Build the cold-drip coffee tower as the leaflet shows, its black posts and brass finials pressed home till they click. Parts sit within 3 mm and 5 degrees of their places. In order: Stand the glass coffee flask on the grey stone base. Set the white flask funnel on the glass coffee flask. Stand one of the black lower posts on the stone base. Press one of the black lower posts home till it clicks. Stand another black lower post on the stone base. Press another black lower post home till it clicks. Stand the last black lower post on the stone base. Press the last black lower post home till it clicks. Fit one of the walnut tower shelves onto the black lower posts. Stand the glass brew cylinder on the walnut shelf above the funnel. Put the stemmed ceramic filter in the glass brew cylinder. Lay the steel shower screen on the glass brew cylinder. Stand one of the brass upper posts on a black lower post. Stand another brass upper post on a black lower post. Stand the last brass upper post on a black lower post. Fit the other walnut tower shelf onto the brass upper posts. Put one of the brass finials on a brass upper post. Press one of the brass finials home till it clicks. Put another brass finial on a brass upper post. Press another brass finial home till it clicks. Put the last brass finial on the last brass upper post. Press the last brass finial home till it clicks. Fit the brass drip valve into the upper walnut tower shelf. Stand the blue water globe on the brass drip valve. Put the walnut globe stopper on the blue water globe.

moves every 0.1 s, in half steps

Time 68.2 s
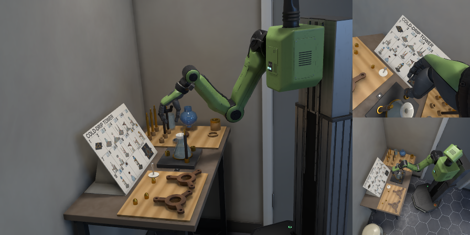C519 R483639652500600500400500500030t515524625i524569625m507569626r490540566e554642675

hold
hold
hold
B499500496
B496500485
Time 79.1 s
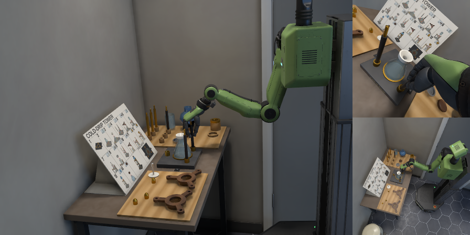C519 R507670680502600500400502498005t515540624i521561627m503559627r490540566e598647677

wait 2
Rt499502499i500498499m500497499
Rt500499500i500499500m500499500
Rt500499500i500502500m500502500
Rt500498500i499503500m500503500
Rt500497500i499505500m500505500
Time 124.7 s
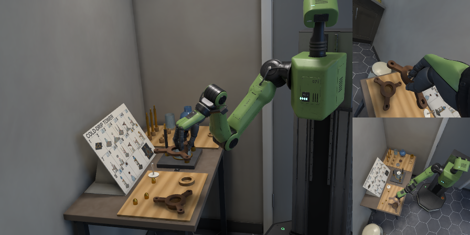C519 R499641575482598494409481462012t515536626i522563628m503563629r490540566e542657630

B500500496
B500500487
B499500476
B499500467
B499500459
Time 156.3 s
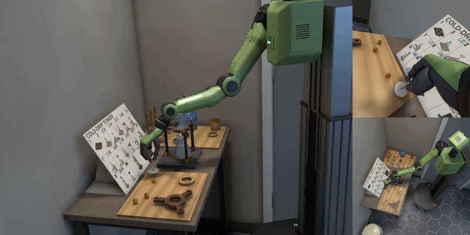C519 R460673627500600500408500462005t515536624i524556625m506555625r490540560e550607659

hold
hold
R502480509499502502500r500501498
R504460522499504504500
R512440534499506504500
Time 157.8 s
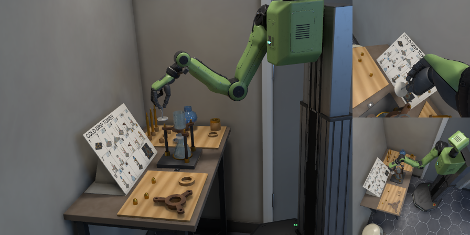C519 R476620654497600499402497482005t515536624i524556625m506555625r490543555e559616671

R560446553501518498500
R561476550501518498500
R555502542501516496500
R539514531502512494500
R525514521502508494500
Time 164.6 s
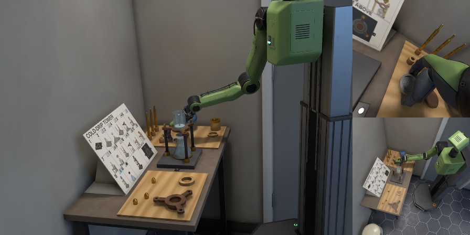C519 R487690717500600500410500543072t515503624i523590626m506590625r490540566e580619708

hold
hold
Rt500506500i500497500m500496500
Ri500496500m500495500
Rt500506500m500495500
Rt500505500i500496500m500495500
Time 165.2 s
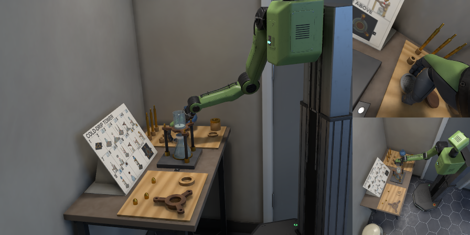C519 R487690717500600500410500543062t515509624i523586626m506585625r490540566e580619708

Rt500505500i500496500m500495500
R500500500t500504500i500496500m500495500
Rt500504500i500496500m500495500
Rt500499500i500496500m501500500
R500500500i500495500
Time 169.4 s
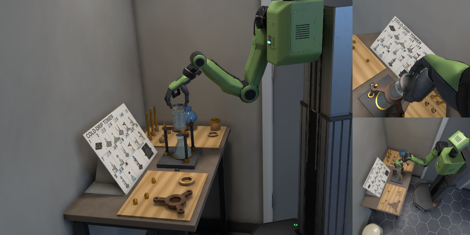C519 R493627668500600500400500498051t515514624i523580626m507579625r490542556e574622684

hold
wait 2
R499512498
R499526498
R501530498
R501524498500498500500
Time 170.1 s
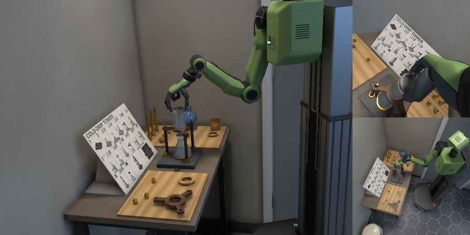C519 R493632667500600500400500498051t515514624i523580626m507579625r490542556e576623683

R501514498
R500504500500500500500
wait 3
Rt501511499i500495499m500494499r500501500
Rt500504500i500498500m500498500
Rt500499500i500501500m500501500r500499500
R500498500t500498500i500502500m500502500r500499500
R500482500t500497500i500503500m500503500
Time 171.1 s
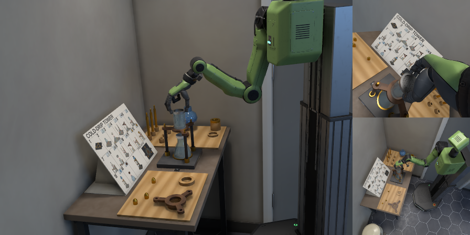C519 R493633667500600500400500497054t515512624i524581626m507581626r490542556e577623683

R499466502500504500500t500496500i500504500m500504500
R498464516498512499500t500492500i500509500m500509500r500499504
R495472534496522499500i500507500r500499505
R487482550498528499500r500500507
R480490561500528500500r500499506
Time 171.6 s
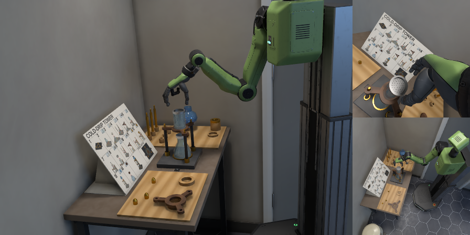C519 R491626674500600498401500512071t515504624i524590626m507590626r490541561e572621689

R476500560502526501500
R476502552501522502500
R481502539501516502500r500500501
R489502526502510501500
R494502515500506500500
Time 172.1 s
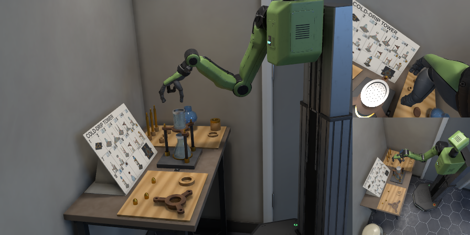C519 R486626686499600499405499530072t515503624i524590626m507590626r490540566e568618698

R498500506
hold
hold
hold
R500510500e500508500
R500526500e500526500
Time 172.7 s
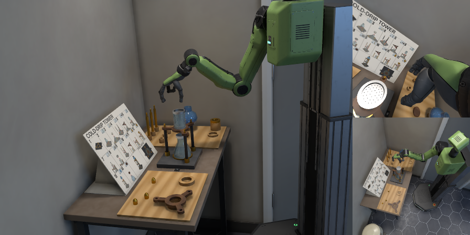C519 R485627687499600499405499531072t515503624i524590626m507590626r490540566e568619699

R500542500e502540501
R500548500e504544499
R500548500e504542499
R501542498e500540500
R501528498e494538498
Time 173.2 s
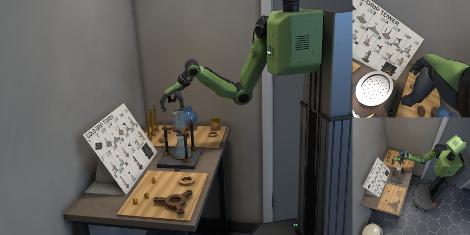C519 R485640687499600499405499531072t515503624i524590626m507590626r490540566e569630699

Re492520500
hold
hold
hold
hold
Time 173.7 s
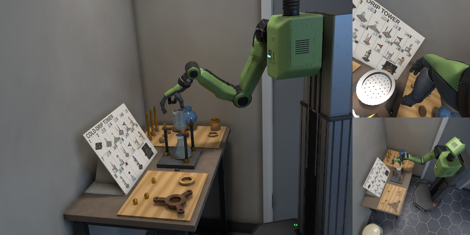C519 R485641687499600499405499531072t515503624i524590626m507590626r490540566e569632699

R486502515501506498500t500506500i500496500m500495500
R471504532502512499500t500513500i500490500m500488500
R455504546502516499500t500513500i500490500m500488500
R443504559502520501500t500512500i500489500m500488500
R438504568502522501500t500510500i500488500
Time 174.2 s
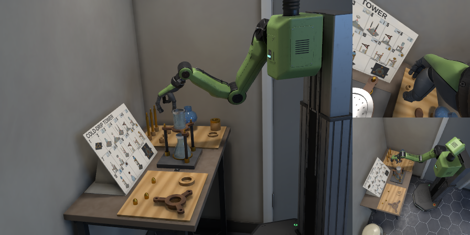C519 R476642696500600500409500542046t515517624i524579626m507577626r490540566e562628703

R434506576500524500500i500494500m500494500
R433504579500524500500t500502500i500495500m500495500
R437504580502520501500t500498500m500499500
R441506582501516502500t500506499i499494499m500496499r500500499
R445506581501514502500t500502500i500499500m500499500r500500501
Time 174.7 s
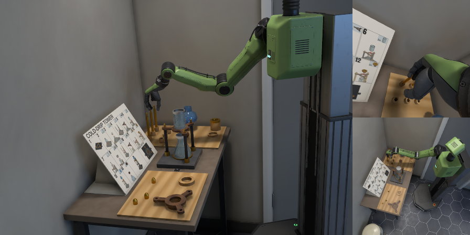C519 R458644717501600500419500559032t515523624i524569626m507570625r490540566e549618708

R454508571501512502500t500506499i500497499m500496499r500500499
R463510561499508502500t500499500i500502500m500501500r500500501
R474510543499506502500
R484510529
R493506517
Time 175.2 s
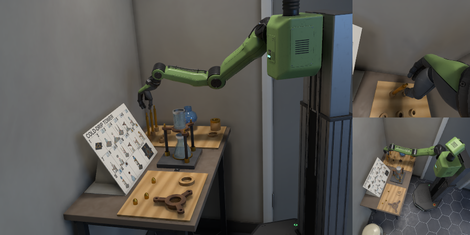C519 R449646731500600500424500565029t515525624i523569625m507569625r490540566e541609710

hold
R500498500500500500500
hold
hold
R500518500
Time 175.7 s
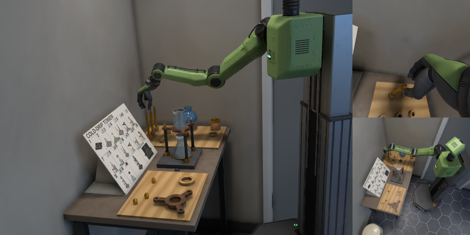C519 R448646732500600500424500565030t515525624i523569625m507569625r490540566e541609710

R500538500500498500500
R501554498500494500500
R501564498500494500500
R502572501500492500500
R502572501500492500500
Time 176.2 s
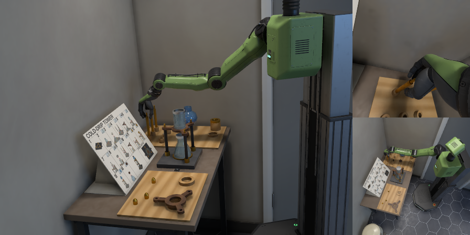C519 R449662732501600500421501561030t515525624i523569625m507569625r490540566e542611708

R500562500499494502500
R500550500499494502500
R502536499502494501500
R501522498
R500510500
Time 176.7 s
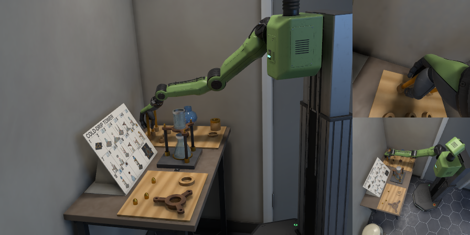C519 R449674732500600500418500557030t515525624i523569625m507569625r490540566e541611706

R500504500500500500500
R500500500
hold
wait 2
Rt500507501i499496500m498496501
hold
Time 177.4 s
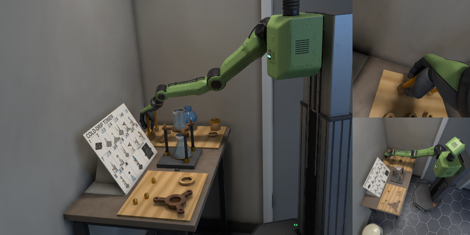C519 R449675732500600500418500557025t515528625i523567625m505568626r490540566e541611706

Rt500509501i499496501m498496501
Rt501511499i499496500m499496501
Rt502511498i499496500m499495500
Ri499496500m500494499
Rt501507499i500496500m500494499
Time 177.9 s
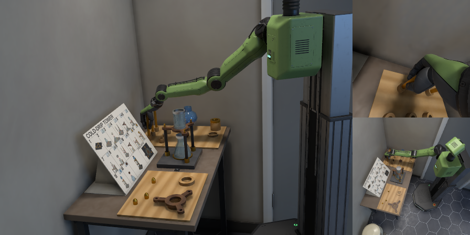C519 R449675732500600500418500557008t517539624i521562626m504561627r490540566e541611706

Rt501511497i500496500m500494499
Rt501514496i500496500m500494499
Rt500514495m501493498
Rt499513495i499495499
Rt498513495i499494499
Rt497512495
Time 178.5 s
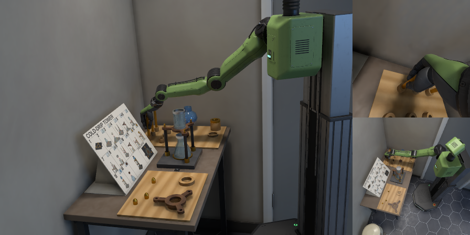C519 R449675732500600500418500557005t516541624i521562627m504560627r490540566e541611706

hold
R500492500
R500474500500504500500
R501456496
R503448490500504500500
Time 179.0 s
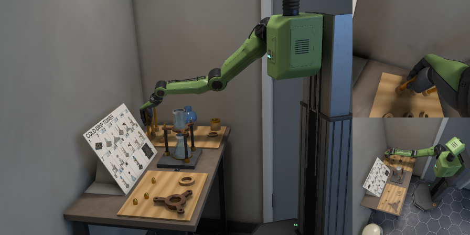C519 R449668731500600500419500559006t515540624i521561627m504560628r490540566e542612707

R507448473502500501500
R514448448502492501500
R521454429501488498500
R523456421499486498500
R523462423498486499500
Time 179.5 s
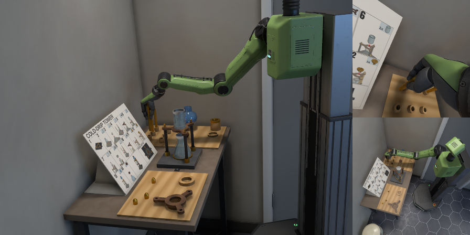C519 R454655715500600501414500552006t515540624i521561627m504560628r490540566e548618705

R519472435498488499500
R515480450498490499500
R510484463500492500500
R506492477500494500500
hold
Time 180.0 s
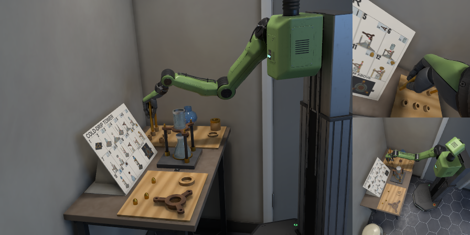C519 R457650705500600500411500545006t515540624i521561627m504560628r490540566e551622702

hold
hold
hold
R501494498
R501482498e498484499
R500466500e498466499
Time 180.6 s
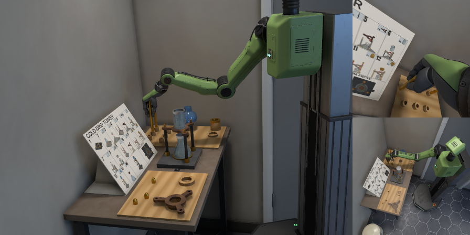C519 R457648705500600500411500545006t515540624i521561627m504560628r490540566e550620702

R500452500e498456499
R502446501e496454501
R502448501e498456501
R500456500e498458499
R500460500e498458499
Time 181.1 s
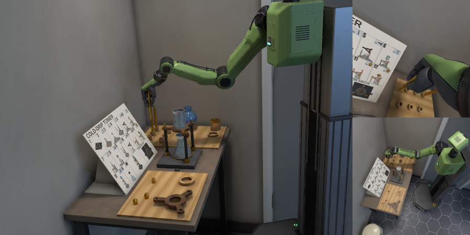C519 R457634705500600500411500545006t515540624i521561627m504560628r490540566e550608702

R500466500e501460498
R500480500e502468499
hold
hold
hold
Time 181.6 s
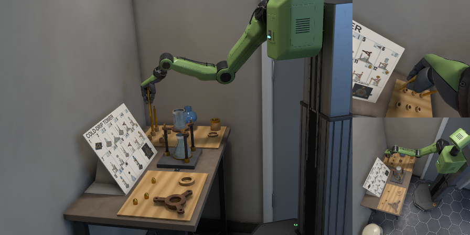C519 R457631705500600500411500545006t515540624i521561627m504560628r490540566e551602702

hold
hold
R514494485500498500500
R527490468501494498500
R542486451499488498500
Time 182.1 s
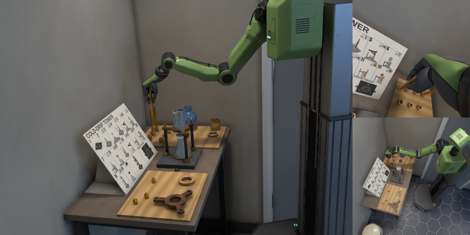C519 R461630701500600500409500542006t515540624i521561627m504560628r490540566e552604701

R551484439498486499500
R558482429498480499500
R560478421500474500500
R552478414500470500500
R538484411498466499500
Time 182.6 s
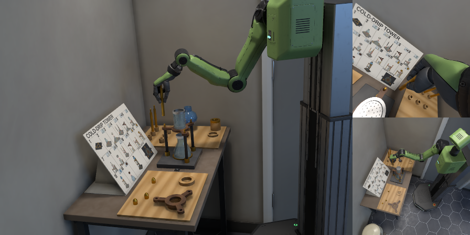C519 R476624681500600499402500520006t515540624i521561627m504560628r490540566e562611693

R524492411500466500500
R513500412500466500500
R513506412500466500500
R523510415500466500500
R547510426500468500500
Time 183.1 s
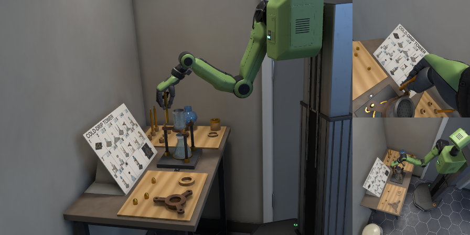C519 R482626658500600499401500487006t515540624i521561627m504560628r490540566e566614677

R566506439501470498500
R570502456501476498500
R561502473501484498500
R546504483501488498500
R529504491501492498500
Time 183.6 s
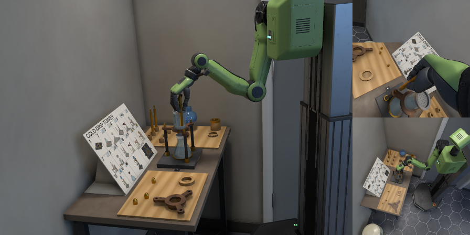C519 R497627649501600500405501469006t515540624i521561627m504560628r490540566e579618667

R516504494
R507502498
hold
hold
hold
R501510498
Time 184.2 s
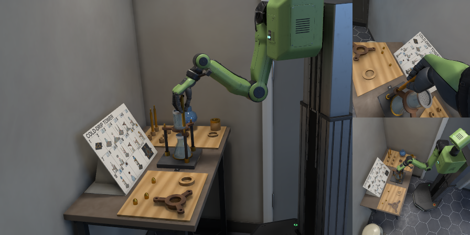C519 R499627649501600500405501468006t515540624i521561627m504560628r490540566e581618667

R501522498
R501526498500502500500
R500522500
R500514500
hold
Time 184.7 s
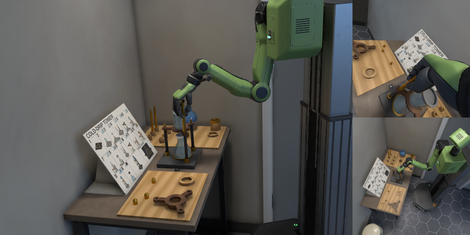C519 R499633649502600500405502469006t515540624i521561627m504560628r490540566e584619667

hold
hold
R500508500
R500516500
hold
R500502500499500502500
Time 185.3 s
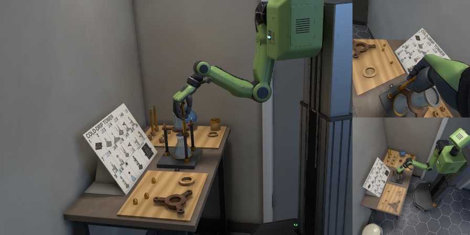C519 R499635649502600500405502469006t515540624i521561627m504560628r490540566e585619667

hold
hold
Rt499503499i500497499m500495498
Rt500501500i500499500m500498500
Rt500499500i500501500m500501500
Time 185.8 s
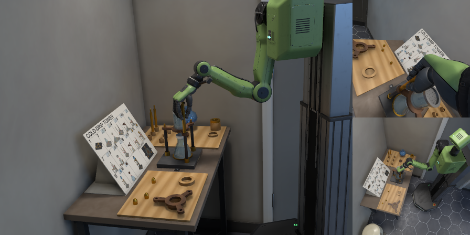C519 R499635649501600500405501469007t515538625i522561627m504560628r490540566e585619668

R498500499t500499500i499503500m500503500
R496500501t500498500i499504500m500504500
R496496501500502500500t500497500i499505500m500504500
R496482501t500487499i501508499m501509499
R498464499500500500500i502506498m502507498
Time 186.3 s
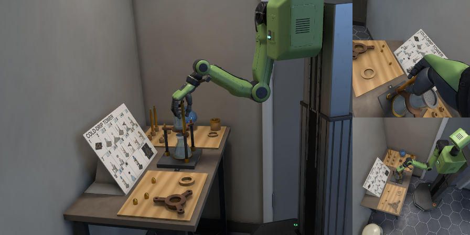C519 R498632649501600499405501470024t515530624i521568627m504568627r490540566e583619668

R500446500500498500500m502504498
R500432500t500497500i502500499m501500499
R500422500500498500500
R498422501m501499500
R493434511499506498500
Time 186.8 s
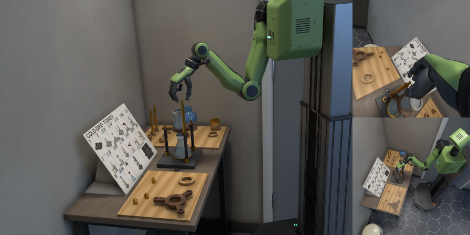C519 R498613649501600499405500469031t515524624i524570625m506569626r490540566e572616665

R485450525497518497500
R474464543498526499500
R466476557500530500500
R465484561500532500500
R466488559502530501500
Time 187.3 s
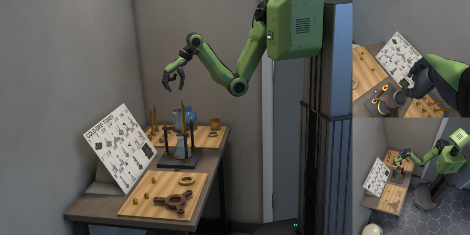C519 R490605663501600498400501495030t515524624i524570625m507569626r490540566e561612676

R472492552502524499500
R476494543502520501500
R483494533502514501500
R488496522502510501500
R493498511
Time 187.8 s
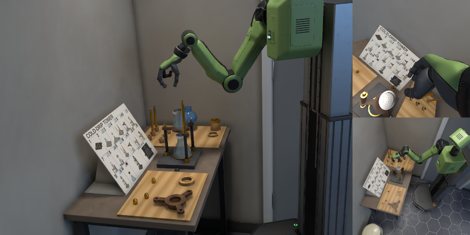C519 R485604672501600499400501510030t515524624i524570625m507569626r490540566e556609684

hold
hold
hold
R502504501
R502516501e500518500
R500532500e498534499
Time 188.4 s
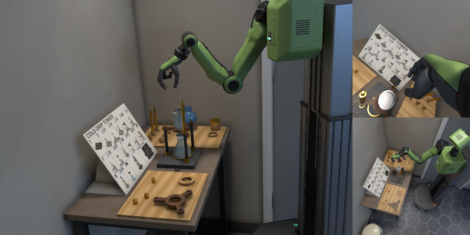C519 R485607672501600499400501510030t515524624i524570625m507569626r490540566e556610685

R499546498e500544500
R498552499e506546500
R500548500e504544501
R502542501e502542501
R501538498e498540499
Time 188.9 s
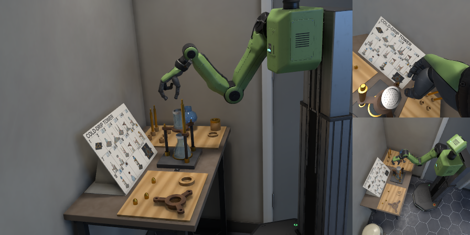C519 R485620672501600499400501510030t515524624i524570625m507569626r490540566e557623685

R501534498e496538499
R500524500e490532497
hold
hold
hold
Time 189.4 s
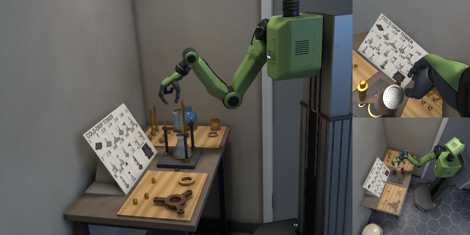C519 R485624672501600499400501510030t515524624i524570625m507569626r490540566e555629685

hold
hold
R490506516500508500500
R481510534500516500500
R471516554502522501500
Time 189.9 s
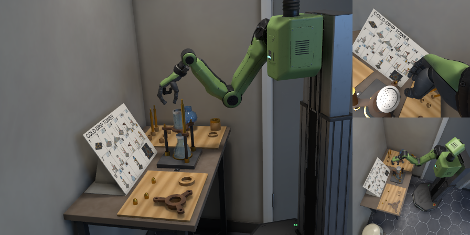C519 R482625677501600499402501518030t515524624i524570625m507569626r490540566e555628688

R462520571501528502500
R455524583501534502500
R453526591502536501500
R454526595502534501500
R455526598501532502500
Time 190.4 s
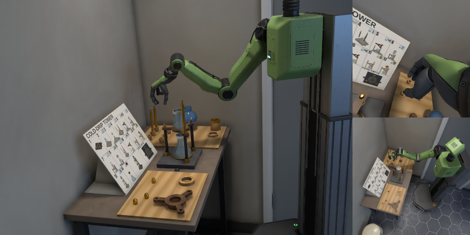C519 R469632701501600500412500547030t515524624i524570625m507569626r490540566e552623702

R457528598501532502500
R459526599501530502500
R462526597502526501500
R463528600502524501500
R467526599501522502500
